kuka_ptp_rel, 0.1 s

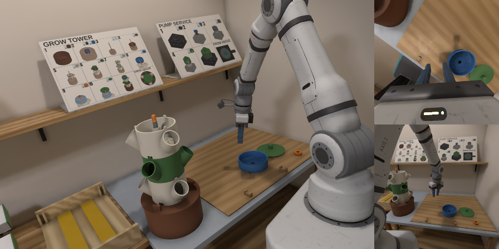R joints 27 26 117 14 34 105, 497 -190 218, 12 9 -99, 59 -81 0, 30. Torso joints 539. Camera -108 612 698, 71 -61 -36, -69 -71 -16

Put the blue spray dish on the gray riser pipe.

PTP_REL {A1 0.70, A2 3.33, A3 -1.25, A4 -3.28, A5 -1.74, A6 2.69}
